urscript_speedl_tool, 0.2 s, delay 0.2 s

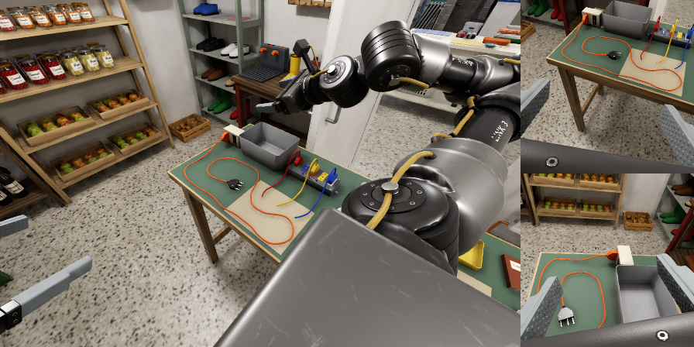R 34 242 556, -61 41 68, 60 -32 73, 95. L -286 265 139, 29 47 83, 89 18 -41, 110. Camera 614, 0 69 72, 100 0 0

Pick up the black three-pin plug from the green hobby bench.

speedl(in_tool([-0.024, -0.042, 0.044, 0.00, 0.00, 0.00]), a=5) # right
rq_move(35) # right
speedl(in_tool([0.001, 0.000, 0.001, 0.00, 0.00, 0.00]), a=5) # left
rq_move(0) # left
